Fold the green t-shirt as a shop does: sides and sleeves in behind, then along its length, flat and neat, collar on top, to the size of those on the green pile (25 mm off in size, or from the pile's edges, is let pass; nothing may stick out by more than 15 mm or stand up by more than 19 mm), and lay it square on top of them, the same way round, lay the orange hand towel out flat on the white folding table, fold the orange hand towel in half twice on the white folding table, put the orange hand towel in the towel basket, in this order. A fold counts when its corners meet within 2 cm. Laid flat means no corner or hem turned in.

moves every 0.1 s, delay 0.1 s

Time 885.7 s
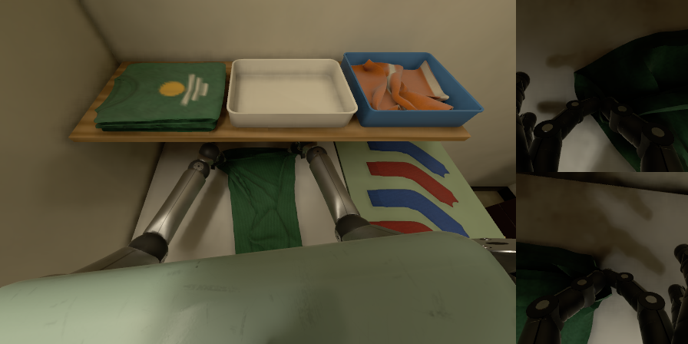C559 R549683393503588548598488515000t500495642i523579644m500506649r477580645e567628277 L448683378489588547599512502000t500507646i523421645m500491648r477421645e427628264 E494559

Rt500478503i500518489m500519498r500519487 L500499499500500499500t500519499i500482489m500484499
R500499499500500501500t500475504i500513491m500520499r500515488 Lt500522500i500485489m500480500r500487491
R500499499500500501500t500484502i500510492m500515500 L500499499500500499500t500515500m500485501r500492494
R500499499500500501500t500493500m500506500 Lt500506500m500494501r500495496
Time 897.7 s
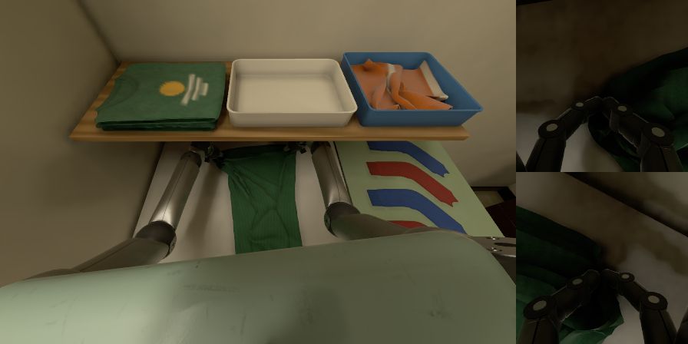C559 R541685401483588545585490551000t500489645i523596635m500506647r477595635e559625286 L444684389499587549598510484000t500507646i523398629m500495648r477398629e431625272 E494559

R501503499i500493505r500494504 Lt500467476i500506505m500549457r500507506
R501500499i500493504 L497501499i500506505r500507506
R501497499499502499500 L497498499499499500500t500470478i500506505r500506505
R501494499i500495503r500496502 L498495499499498500500i500506505r500506505
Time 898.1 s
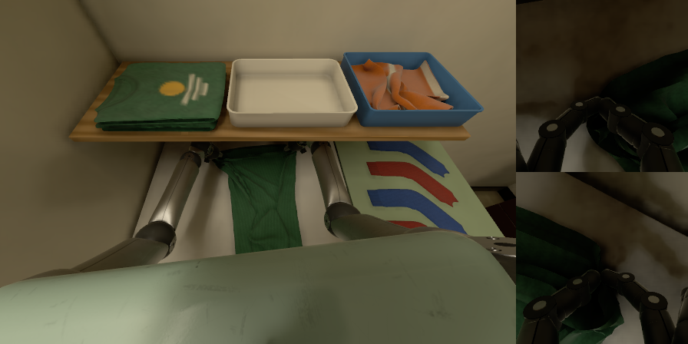C559 R542685400484588545585490551000t500490645i523588640m500506647r477589640e559625285 L444685388499588548598510484000t500504644i523403634m500495648r477404635e431625271 E494559

R501491499500502500500t500532480i500493504m500454462r500495503 L499492499500498500500t500471479i500507505m500549458r500506504
R501490499501502500500t500527484i500493504m500460470r500494504 L499490498500498501500t500476484i500507504m500543467r500506504
R501490499500503500500t500522489i500493504m500467479r500493504 L498490498500498501500t500481489i500507504m500536476r500506504
R501490499t500516492i500495502m500474485r500495503 L498491500500498500500t500484491i500507504m500532480r500506504
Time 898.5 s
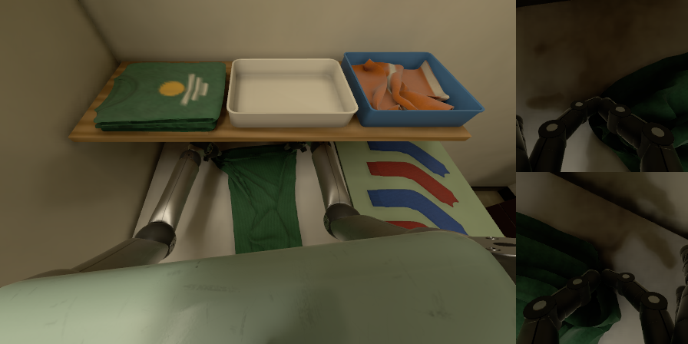C559 R542681400486588545587490547000t500489645i523581644m500506647r477584643e559626284 L443681388497588548599511487000t500504644i523413640m500495648r477412640e431625271 E494559

R500491500500502500500i500498501r500499500 L498492500t500480489i500507504m500537476r500504502
R500492500 L499493500500499500500t500477486i500506503m500541471r500499500
R500493499500501499500i500499500r500501499 L499494499t500474483m500544466
Ri500499500r500499500 L499496499500499500500t500501500i500499499m500501498r500498498
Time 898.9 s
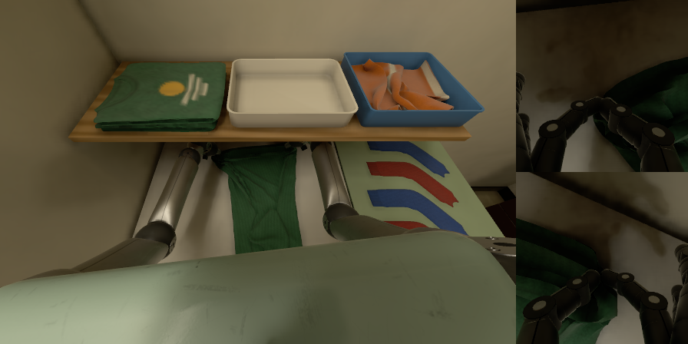C559 R542678400487588545588489546000t500489645i523578645m500506647r477582644e558626284 L442678388496588547599510489000t500505644i523420644m500495648r477414642e431625271 E494559

R501498499500501500500r500498501 Li500489494r500494496
Rr500497501 Li500484491r500491493
Lt500483491i500498499m500528483r500501500
Rr500498501 Lt500482490i500507504m500530482r500507504
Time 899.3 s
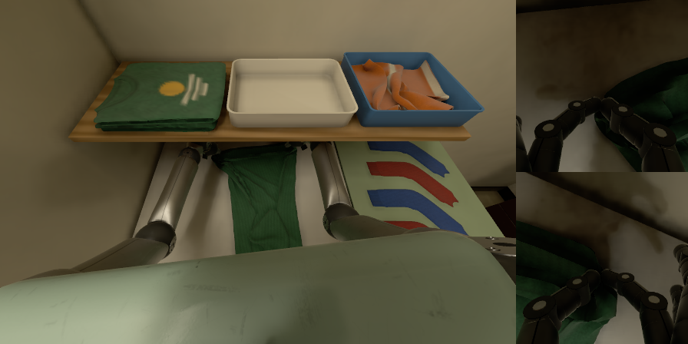C559 R543678400488588545589489545000t500489645i523577645m500506647r477579645e558626284 L442678388496588547599510490000t500507645i523408638m500493648r477408638e431625271 E494559

L501499499t500486492i500508505m500525485r500506504
Rr500499500 L501498498t500501497i500496498m500507493r500496498
L501498498500500499500t500519500i500487491m500485499r500487491
L501498498t500526501m500475501r500487491
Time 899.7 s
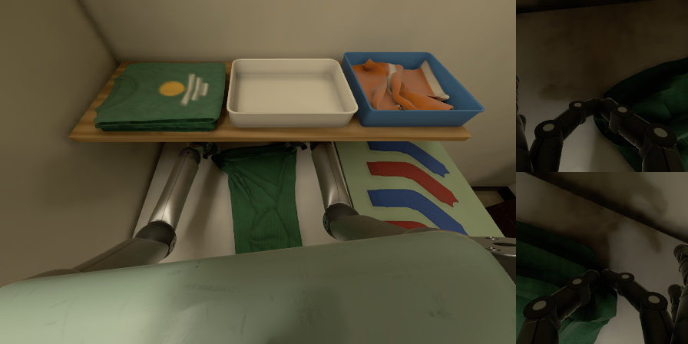C559 R543678400488588545589489545000t500489645i523577645m500506647r477578645e558626284 L442678388496588547599510490000t500507643i523412641m500494646r477411640e432625271 E494559

L501498498500500499500m500476502r500489491
L501498498500500499500i500494495m500485501r500493494
L501498498500500498500t500507500i500495496m500495500
L502498497t500502500
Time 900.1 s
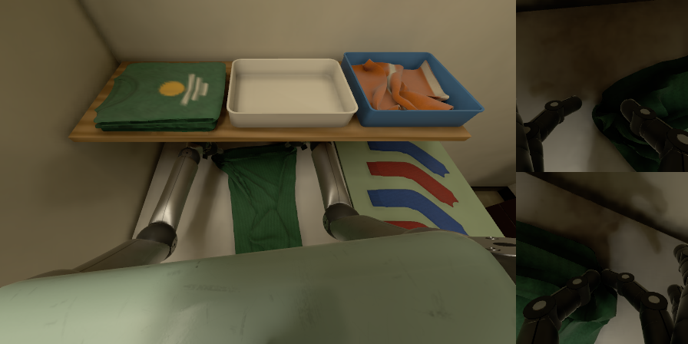C559 R543678400488588545589489545000t500489645i523577645m500506647r477577645e558626284 L443677388498588547599508490042t500530645i523406636m500470647r477398630e433626270 E494559

L502497497500500498500i500495496
L501497498m500501500
L501498498500500499500
L501498498500501499500t500499500i500496497
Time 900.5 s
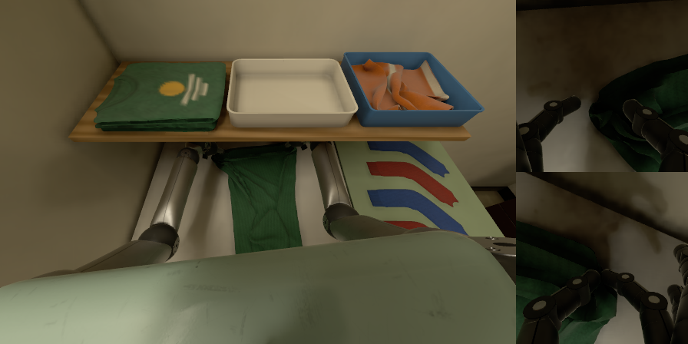C559 R543678400488588545589489545000t500489645i523577645m500506647r477577645e558626284 L444677387500588547599506490043t500531645i523402634m500471647r477397629e434626270 E494559

L501498498i500496496
L501498498500500499500
L501499498i500497497
L501499498500500499500
